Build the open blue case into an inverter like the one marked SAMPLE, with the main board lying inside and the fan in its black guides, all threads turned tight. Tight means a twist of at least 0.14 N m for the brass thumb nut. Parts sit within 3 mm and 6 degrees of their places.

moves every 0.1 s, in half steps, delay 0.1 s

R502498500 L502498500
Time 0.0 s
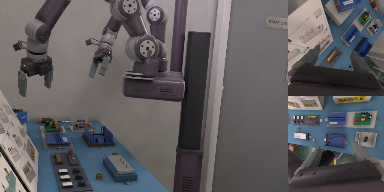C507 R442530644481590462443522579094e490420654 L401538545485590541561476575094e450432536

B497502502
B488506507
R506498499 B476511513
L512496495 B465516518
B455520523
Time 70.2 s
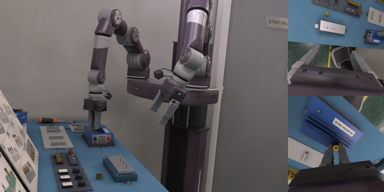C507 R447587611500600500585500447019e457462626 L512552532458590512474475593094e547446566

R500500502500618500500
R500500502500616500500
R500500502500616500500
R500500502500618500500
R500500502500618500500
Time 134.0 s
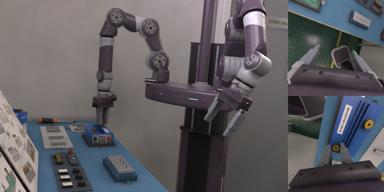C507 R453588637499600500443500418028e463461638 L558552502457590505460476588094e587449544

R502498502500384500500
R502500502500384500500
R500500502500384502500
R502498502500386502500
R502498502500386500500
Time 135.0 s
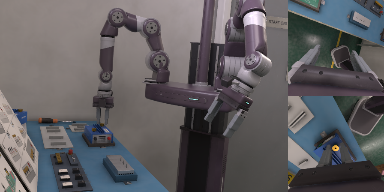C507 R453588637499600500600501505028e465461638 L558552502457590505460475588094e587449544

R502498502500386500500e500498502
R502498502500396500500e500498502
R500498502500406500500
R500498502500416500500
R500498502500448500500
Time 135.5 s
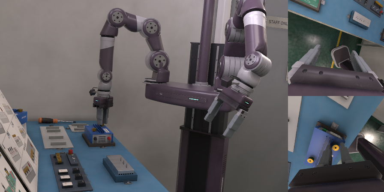C507 R453587637500600500547500588028e463461638 L558552502457590505460475588094e587448544

R502498502498482500500
hold
hold
R498500500
R498500500
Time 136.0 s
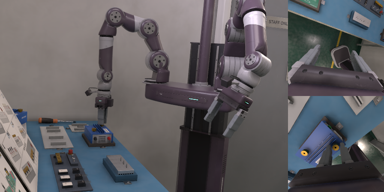C507 R453587637500600499525501597028e462460638 L558552502457590505460476588094e587448544

hold
R502500502500500500483
hold
hold
hold
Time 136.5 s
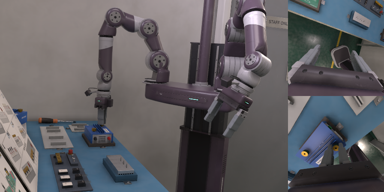C507 R453588637500600499525501597019e461460638 L558552502457590505460476588094e587448544

R500498502500508500500
R500498502500550500500
R500498502500594500500
R500498502500612500500e490498497 Le500500502
R500498500500618500500e483498496 Le500500504
R500498500500618500500e485498495 Le500500504
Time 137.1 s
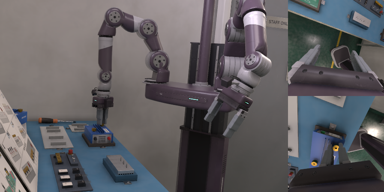C507 R453588637500600500575500566019e460460638 L558552502457590505460476588094e587448544

R502498502498616500500e490500499 Le500500504
R502498502498616500500
R502498502500618500500
R500498502500616500500
R500498500498616500500
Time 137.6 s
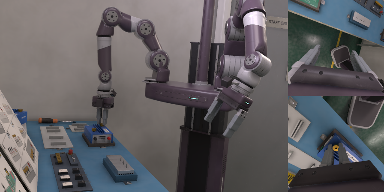C507 R453588637499600500592501460019e458460637 L558552502457590505460475588094e587449544

R500498502498616500500
R500498502498616500500
R500498502498618500500
R500498502498616500500
R500498502498616500500
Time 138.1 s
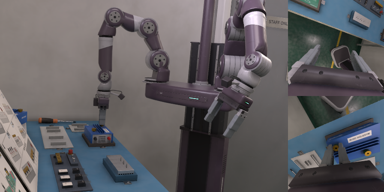C507 R453588637499600500504500400019e461461638 L558552502457590505460475588094e587449544

R500498502500616500500
R500498502500616500500e496500500
R500498502498618500500e504500502
R500498504498616502500e504502502
R500498504500616502500e502500500
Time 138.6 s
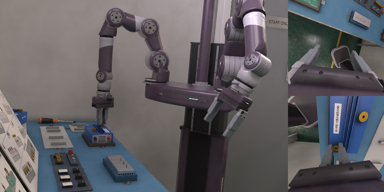C507 R453588636500600500412500452019e463461638 L558552502457590505460475588094e587449545

R500500504500616500500e498500498
R500500504500616500500e498500500
R500500504500616500500e500500498
R502500504500608500500e500500498
R502500504500566500500e500500498
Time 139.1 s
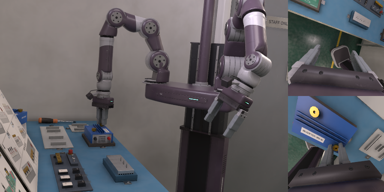C507 R453588636499600500419500558019e463461638 L558552502457590505460475588094e587449545

R502498504500522500500e443496490
Re441496490
Re441496490
hold
hold
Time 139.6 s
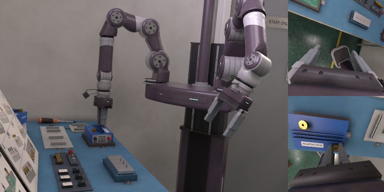C507 R452588637499600500440500580019e463461638 L558552502457590505460475588094e587449545

R502498504500498500510
R502498504500498500509
hold
hold
R502500500502490500500
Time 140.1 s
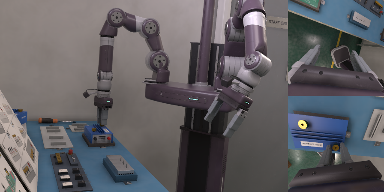C507 R453588637499600499440500580028e463461638 L558552502457590505460476588094e587449545

R500500500502448500500
R500500500500404500500
R502498502500386500500
R502498502500384500500
R502498502500384500500
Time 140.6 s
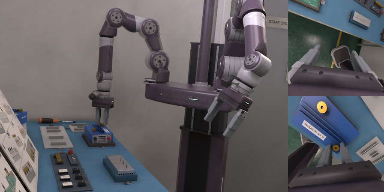C507 R453588637499600500402499521028e463461638 L558552502457590505460476588094e587449545

R502498502500384500500
R500498502500384500500
R500500502500384500500
R502500502500384500500
R502498502500384500500
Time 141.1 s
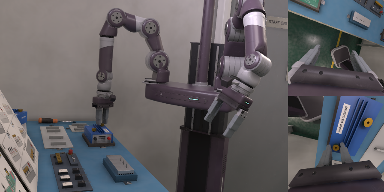C507 R452588637499600500439499421028e463461638 L558552502457590505460476588094e587449545

R502498502502386500500
R500498502502386500500e475498494 Le500500502
R502500502500390500500
R502502500500396500500e508502501 Le500500498
R502500500500396500500
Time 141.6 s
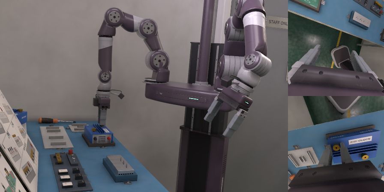C507 R453588637500600500542500409028e461460638 L558552502457590505460476588094e587449545

R502496502500390500500
R502500502500384500500
R498500502500384502500
R500498502502384502500
R502498502502384500500
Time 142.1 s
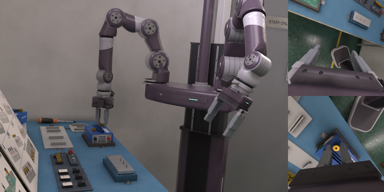C507 R453588637499600500600501494028e462461638 L558552502457590505460476588094e587449545

R502496502500384500500
R500498500500384500500
R500498500500386500500
R500498502500386500500
R500500502500420502500
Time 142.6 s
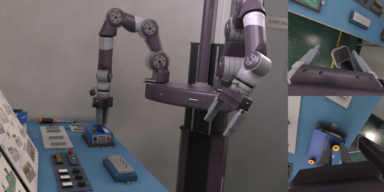C507 R453588637500600500549500587028e462461638 L558552502457590505460476588094e587449545

R502500502500468502500
hold
hold
R500496502
R500496500
